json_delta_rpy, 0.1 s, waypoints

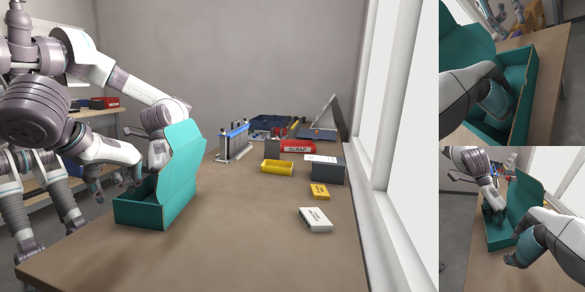R 712 -91 123, -31 14 -94, 32 95 3, 25, tips 21 27 153, 22 91 154, 9 55 91. L 647 91 22, 1 -1 -100, -82 57 -1, 14, tips 22 -36 152, 23 -85 154, 9 -54 89. Base. Camera 1187 -389 364, -53 81 -26, 83 55 0

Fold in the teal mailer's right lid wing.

{"right": {"position": {"x": 21.8, "y": -17.8, "z": 7.3}, "rotation": {"roll": 2.6, "pitch": 9.8, "yaw": -18.7}, "thumb": {"thumb_x": 0.3, "thumb_y": -0.4, "thumb_z": -0.4}, "index": {"index_x": 0.1, "index_y": -0.7, "index_z": 0.0}, "middle": {"middle_x": 0.0, "middle_y": 0.2, "middle_z": 0.6}}, "left": {"position": {"x": -1.7, "y": 2.5, "z": -14.1}, "rotation": {"roll": 0.6, "pitch": 0.8, "yaw": 0.2}, "grip": 0.17, "thumb": {"thumb_x": -0.7, "thumb_y": 6.3, "thumb_z": 1.7}, "index": {"index_x": 0.1, "index_y": -1.2, "index_z": 1.3}, "middle": {"middle_x": 0.0, "middle_y": 0.0, "middle_z": 1.0}}, "base": {"forward": 0.3, "left": -0.2, "turn_left": 0.0}}
